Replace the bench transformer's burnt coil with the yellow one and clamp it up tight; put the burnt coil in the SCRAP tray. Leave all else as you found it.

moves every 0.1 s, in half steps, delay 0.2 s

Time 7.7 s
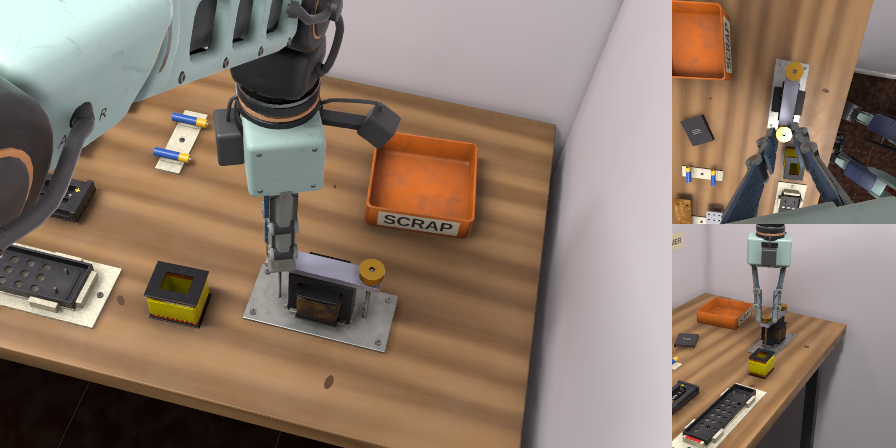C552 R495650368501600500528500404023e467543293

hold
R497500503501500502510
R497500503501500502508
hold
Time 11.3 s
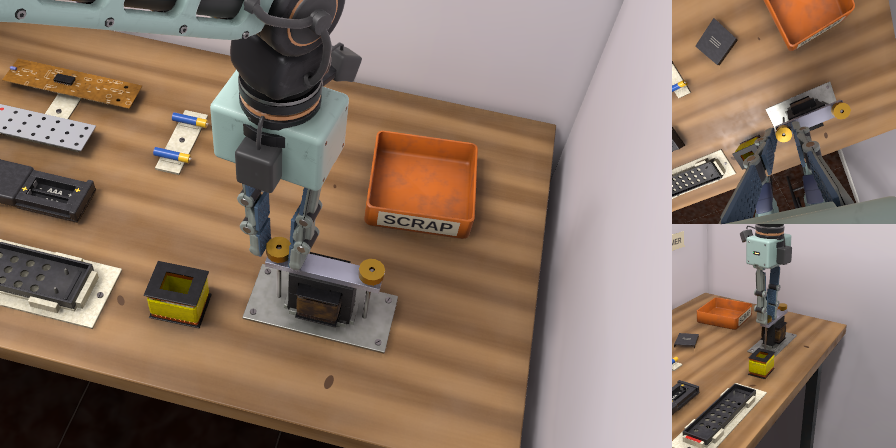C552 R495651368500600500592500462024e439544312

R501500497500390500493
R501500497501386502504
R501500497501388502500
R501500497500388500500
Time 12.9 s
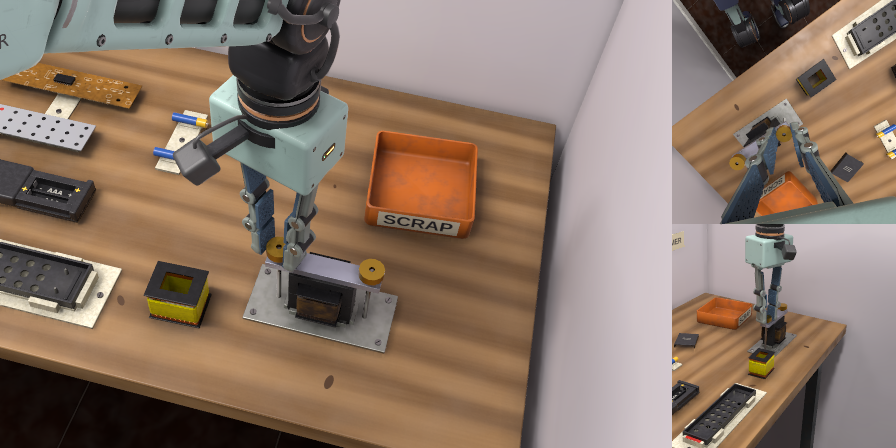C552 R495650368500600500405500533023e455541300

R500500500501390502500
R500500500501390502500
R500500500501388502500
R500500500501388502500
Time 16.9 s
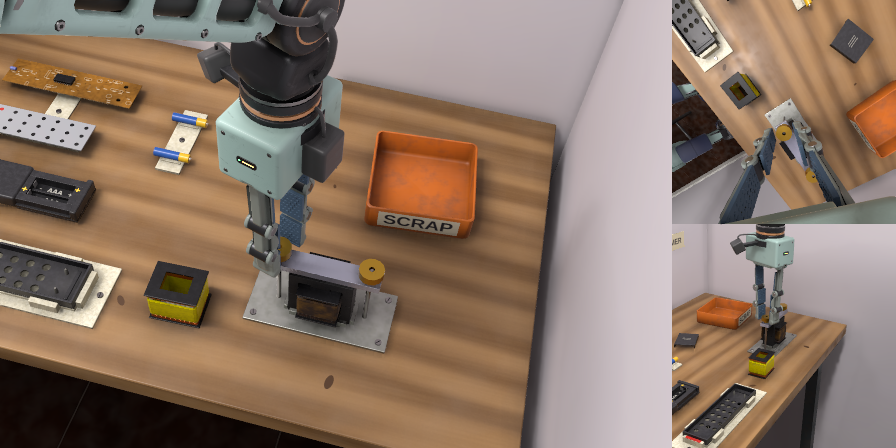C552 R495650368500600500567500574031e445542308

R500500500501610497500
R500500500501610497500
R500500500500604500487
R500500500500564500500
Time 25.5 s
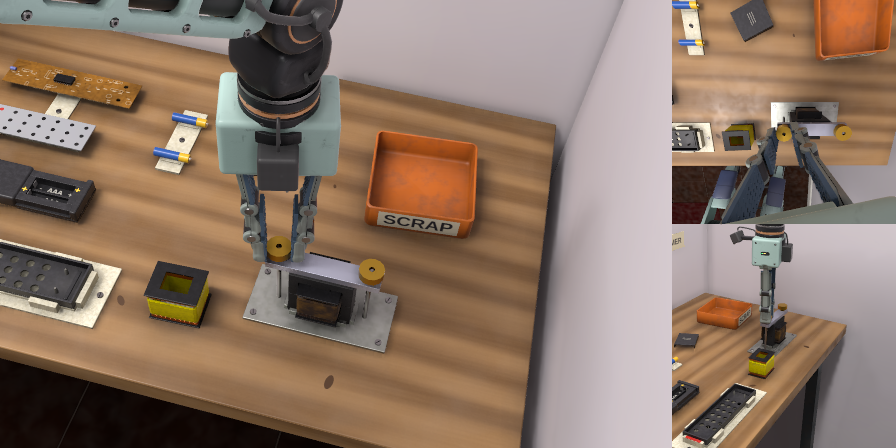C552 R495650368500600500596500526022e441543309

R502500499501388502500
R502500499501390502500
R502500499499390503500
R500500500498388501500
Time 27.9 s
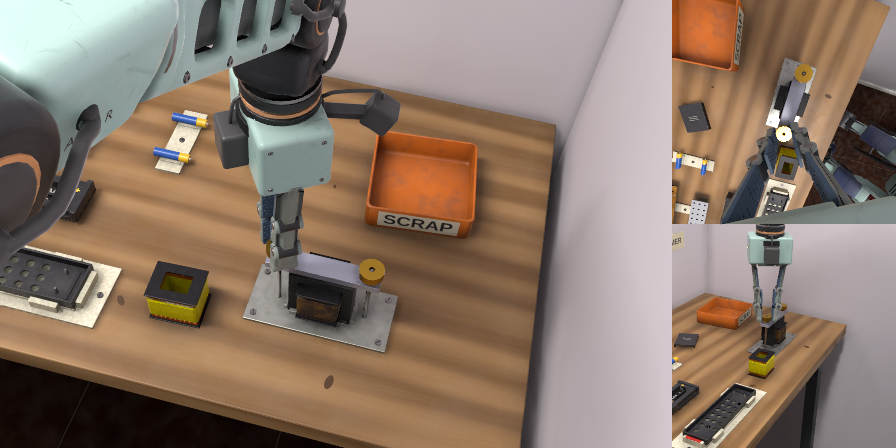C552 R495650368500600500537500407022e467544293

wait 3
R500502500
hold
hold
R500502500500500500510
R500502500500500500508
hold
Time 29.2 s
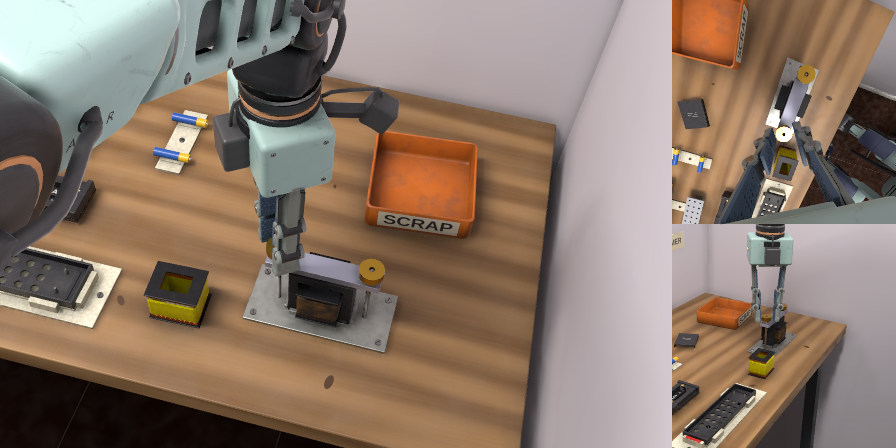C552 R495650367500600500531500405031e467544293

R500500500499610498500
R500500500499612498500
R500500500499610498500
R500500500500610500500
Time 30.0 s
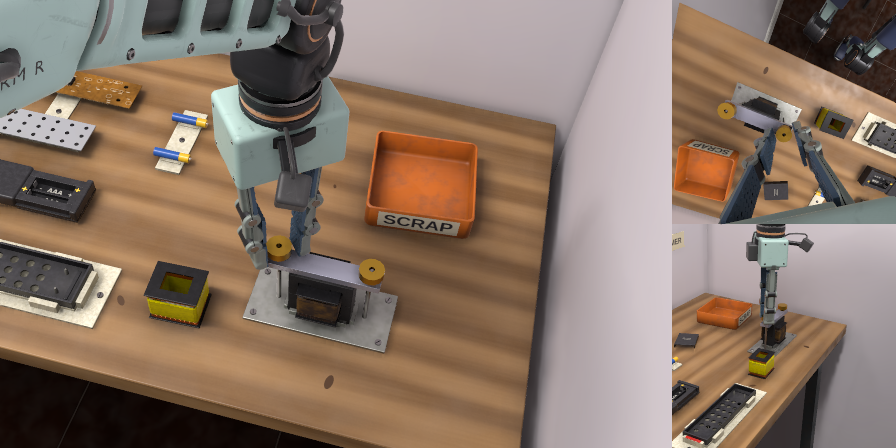C552 R495650368500600500406500466030e458541298

R500500500500612500500
R500500500500610500500
R500498500499610498500
R500500500499610498500
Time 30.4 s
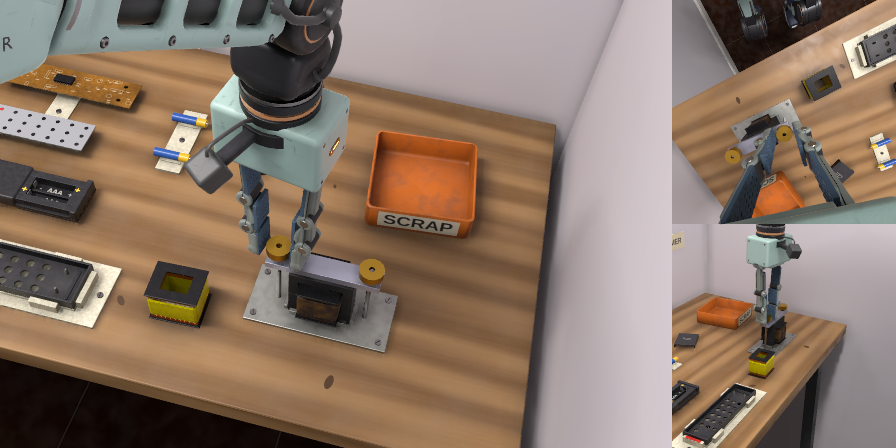C552 R495650368500600500418500557030e453541302

R500500500500612500500
R500500500500612500500
R500500500499610498500
R500500500499610498500
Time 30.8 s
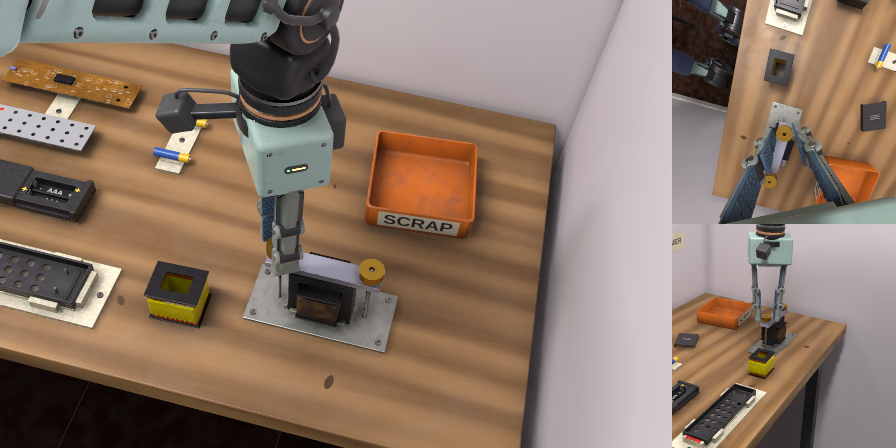C552 R495650368500600500479500598030e450541304

R501500497500610500500e489502510
R500502500500610500500
R500502500499610498500
R500500500499610498500
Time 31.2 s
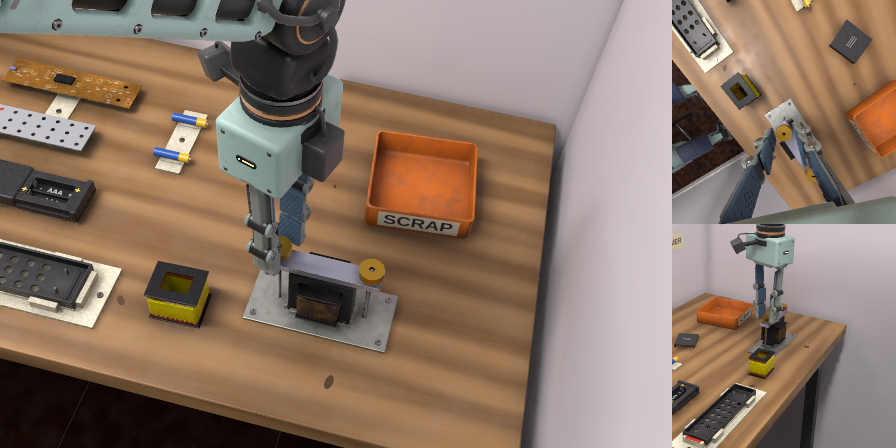C552 R495650368500600500559500581030e446542306

R500498500499612498500
R500500500499612498500
R500500500499612498500
R500500500500584500488
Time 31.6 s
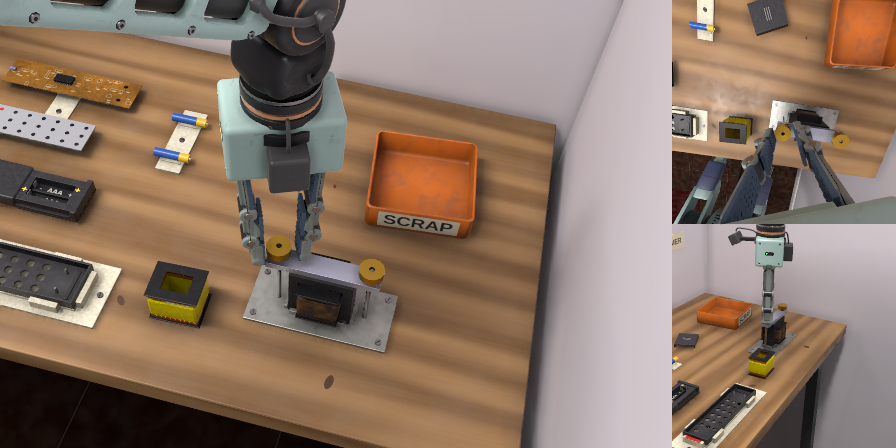C552 R495650368500600500600500499030e440543311

R500500500500540500500
hold
hold
R502500499500474500500
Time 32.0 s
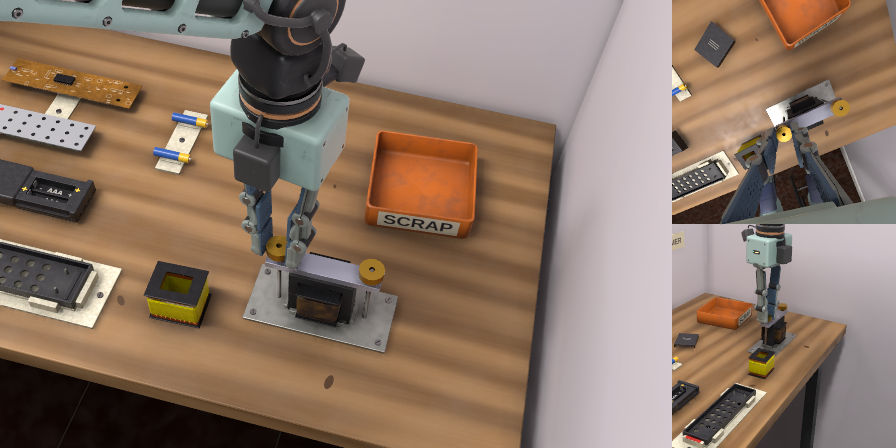C552 R495650368499600500592500461023e438544312

R502500499500430500495
R502500499500398500500
R502500499500388500500
R502500499501386502500
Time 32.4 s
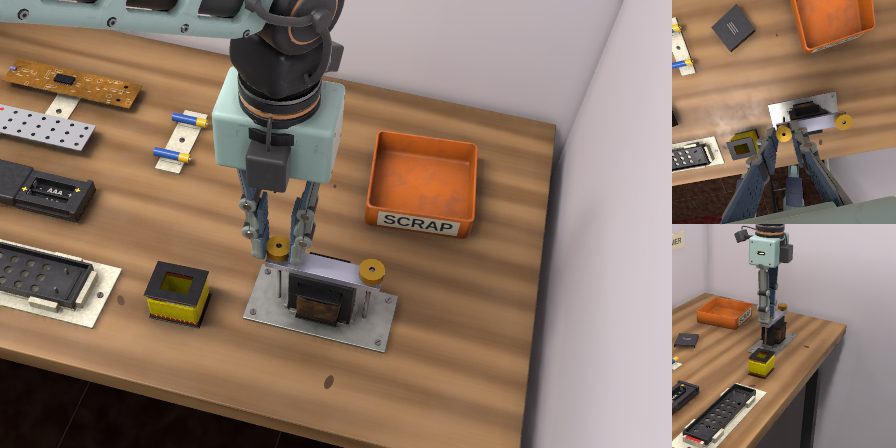C552 R495650368500600500600500495022e440543311

R502500499501388502500
R502500499501388502500
R502500499501386502500
R502500499501388502500
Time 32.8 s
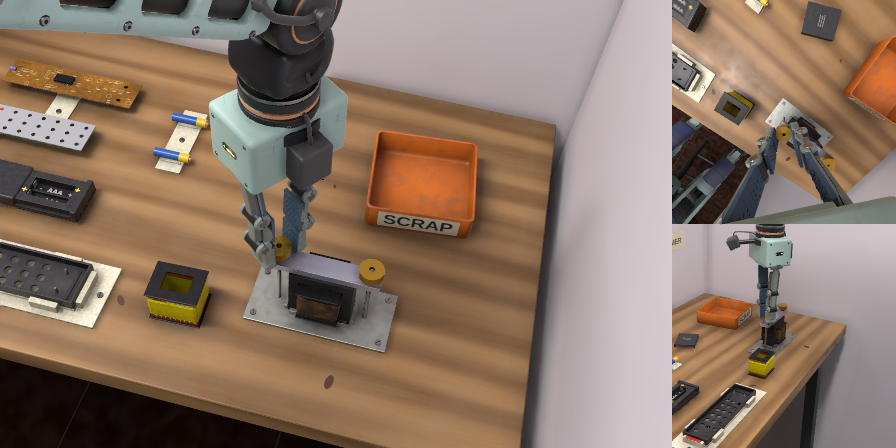C552 R495650368500600500569500572022e444542308

R500500500499388503500
R500500500500386500500
R499500498501386502500
R500500500499388503500
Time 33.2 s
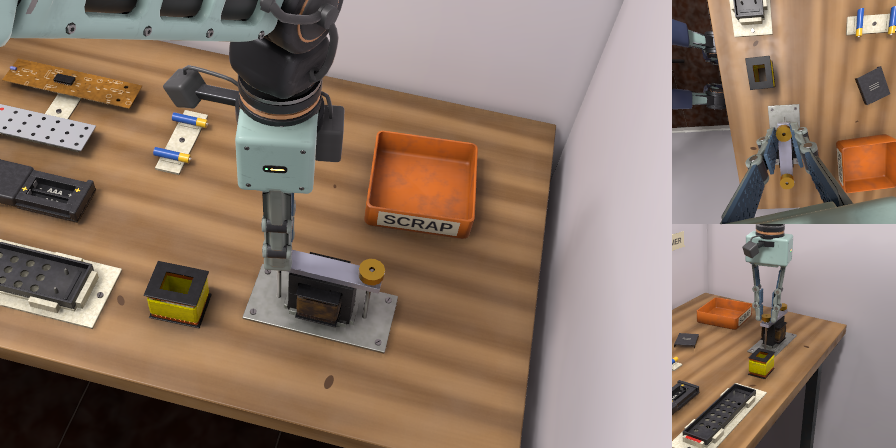C552 R495650368500600500490500600022e448541305

R499500498501388502500
R499500498501388502500
R499500498500388500500
R499500498501388502500
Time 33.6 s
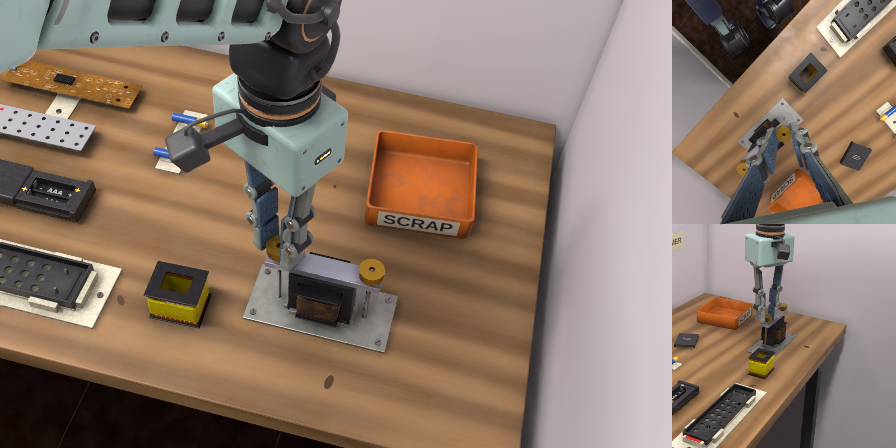C552 R495650368500600500413500549022e453541301

R500498500501390502500
R500498500498390501500
R500496500500386500500
R500496500501386502500
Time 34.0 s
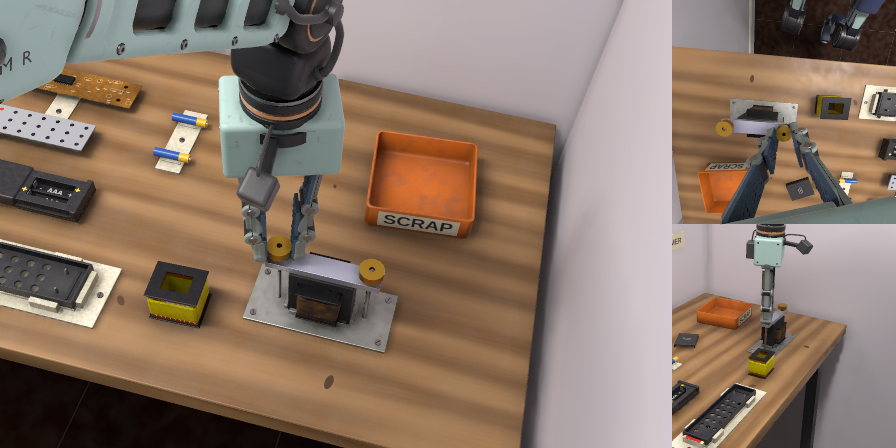C552 R495650368500600500406500467022e458541299

R500498500501386502500
R500498500500412500500
R500498500500460500500
hold
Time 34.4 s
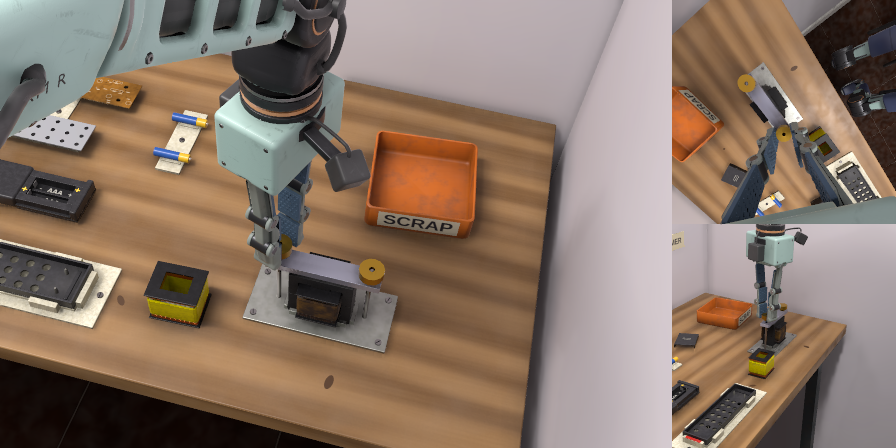C552 R495649368500600500453500412022e461542296

hold
R500486500
R499472504500506500500
R492472522500536500500
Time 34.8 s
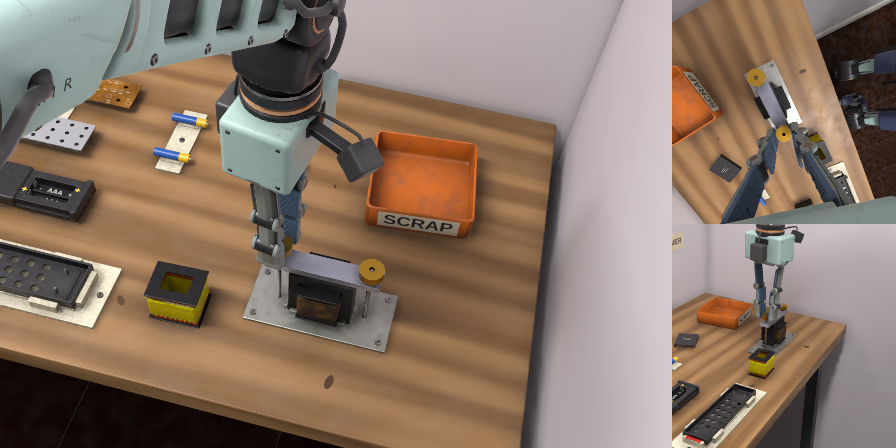C552 R495648368500600500461500408022e462542296

R485482543500568500500
R478494560499592498500
R477502565499606498500
R479524558499610498500
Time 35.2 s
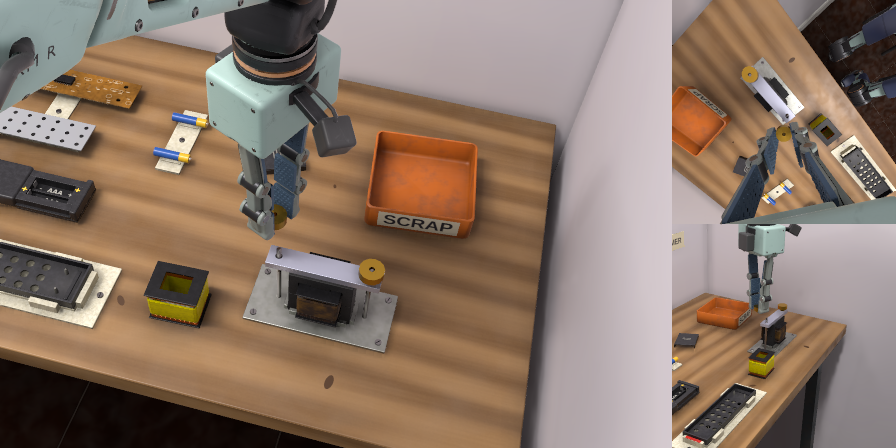C552 R493644374500600500432500427022e460542298

R482550546499608498500
R490578527502596499500
R496594508502578499500e504526532
R501584497502558499500e506524525
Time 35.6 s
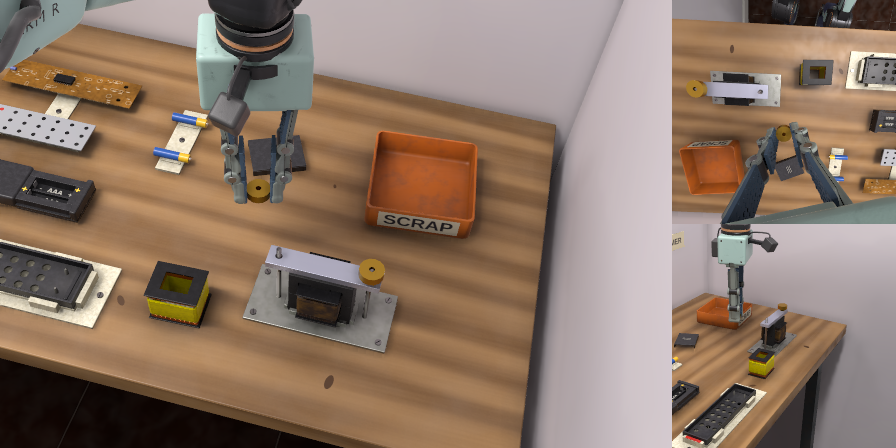C552 R488651386500600499400500500022e457548310

R501562497499540498500e503518520
R500540500501520497500
R500526500502506499500
R499512498
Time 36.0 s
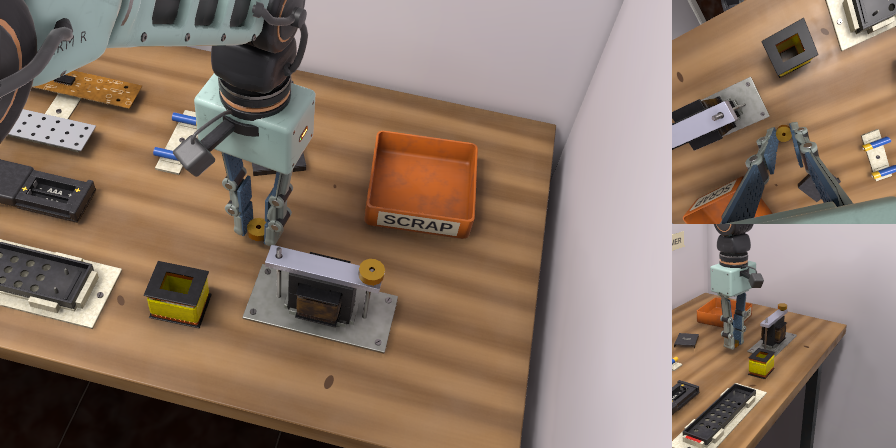C552 R488669386500600500408501539022e457554318

hold
hold
R500502500498500501513
hold
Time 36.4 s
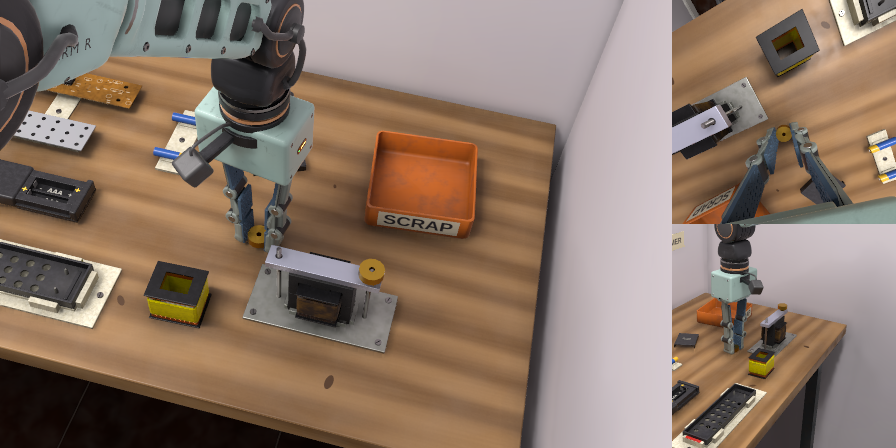C552 R488670386500600501408500539022e458554318

hold
hold
R500484500
R500460500
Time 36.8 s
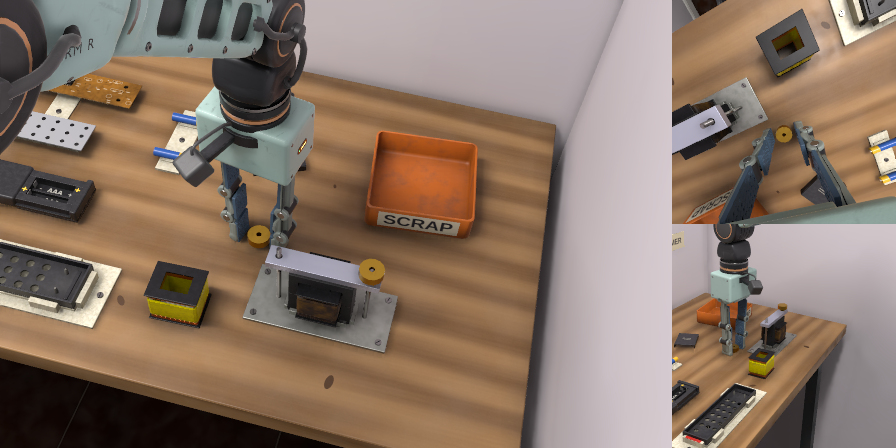C552 R488670386500600500408500539036e458555318

R500430500
R500408500500502500500
R509410495500524500500
R520428485500564500500
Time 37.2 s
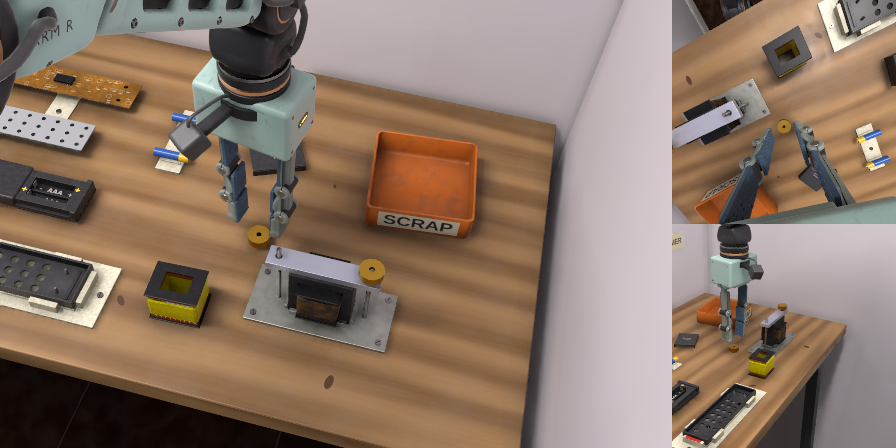C552 R488659386500600500408500539035e456551315

R530454477500594500500
R534476474500606500500
R535492473498610501500
R535498472497612499500
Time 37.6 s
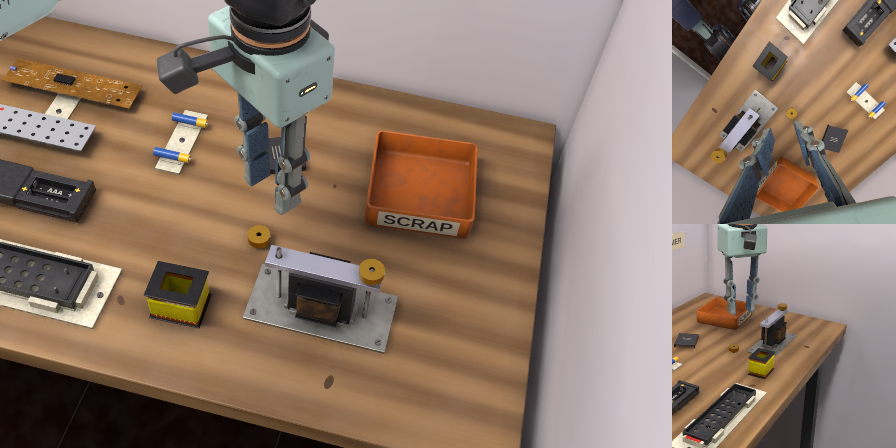C552 R494645381500600501448499586036e452546310

R535500472499612498500
R535500472499612498500
R535500472499610498500
R534502474499610498500
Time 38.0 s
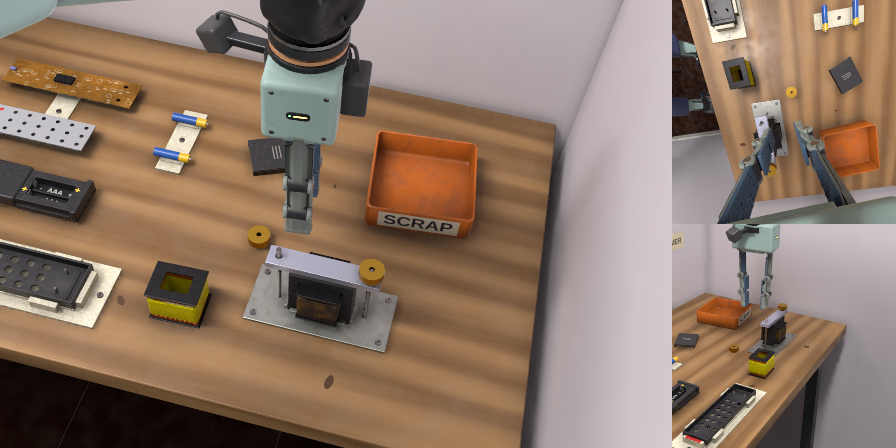C552 R501644376500600500521500598035e451546311

R534500474499610498500
R535500472500612500500
R535500472500612500500
R535500472499610498500
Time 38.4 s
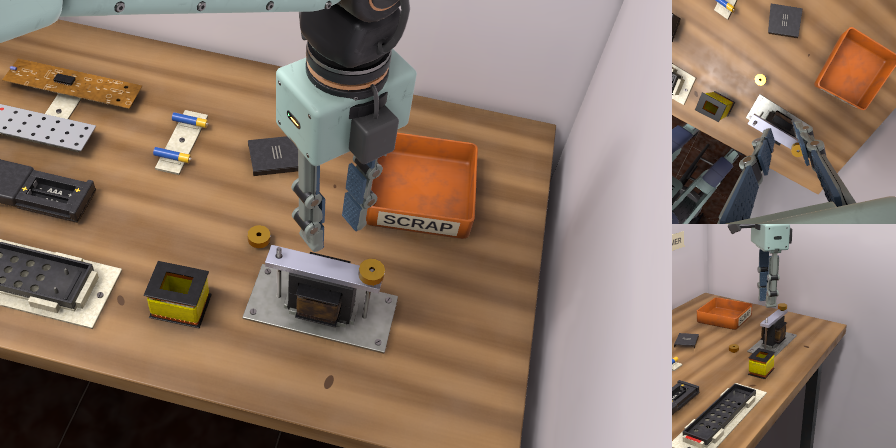C552 R509644369500600500592500539035e449546312

R532504475499606498500
R527512478499600498500
R518522485499580498500
R508532493499552498500
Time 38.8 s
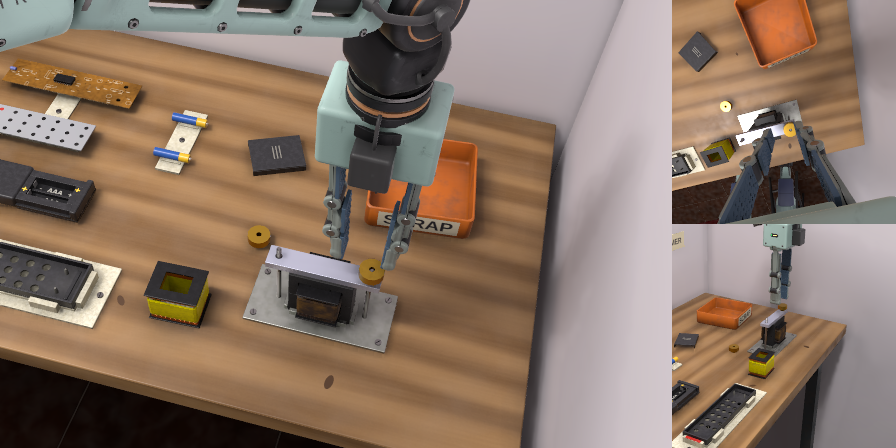C552 R516645364500600500595500468035e449548314

R503528497500530500500
R500514500500512500500
hold
hold
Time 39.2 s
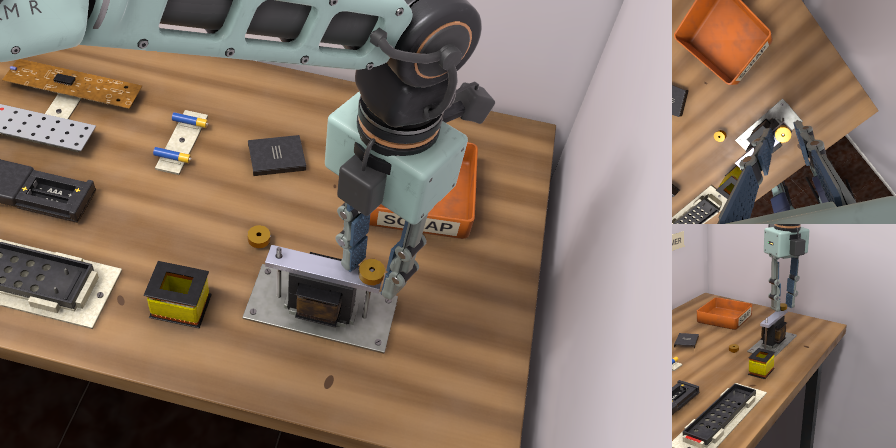C552 R518651363500600500578500437036e449551318

hold
R498500501
R496500501500500500464
hold
hold
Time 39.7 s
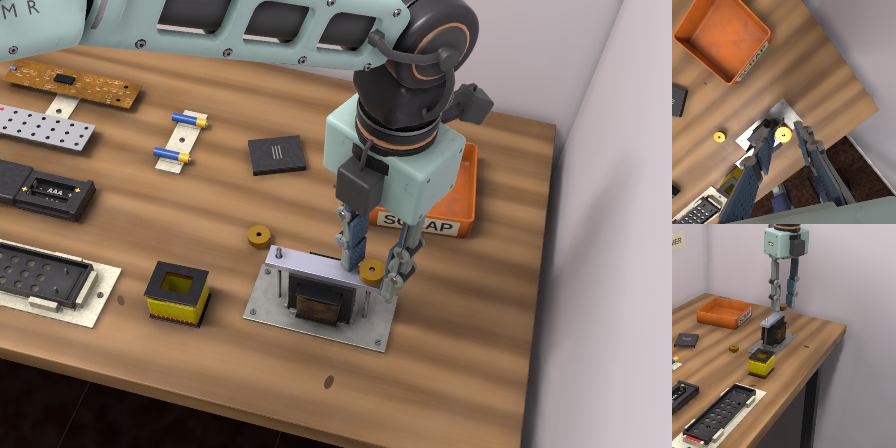C552 R517651363500600500578500437033e448551318

hold
hold
hold
R500500500500492500500
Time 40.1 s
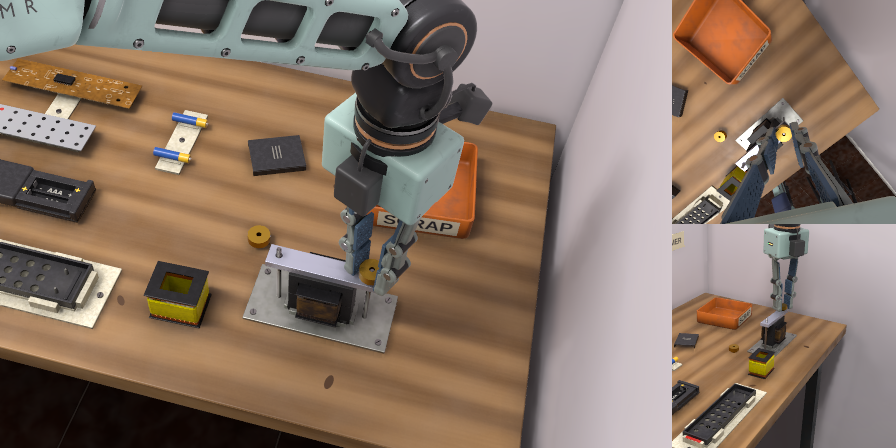C552 R517651363500600500578500437022e448551318

R498500501500454500500
R498500501500412500500
R498500501501392502500
R498500501501388502500
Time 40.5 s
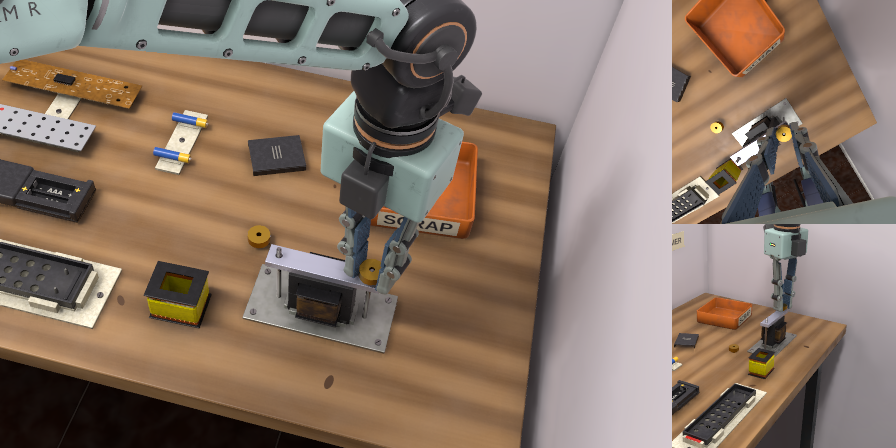C552 R517651363500600500594500467022e450549316

R498500501499388503500
R498500501499390503500
R498500501501390502500
R498500501501388504500
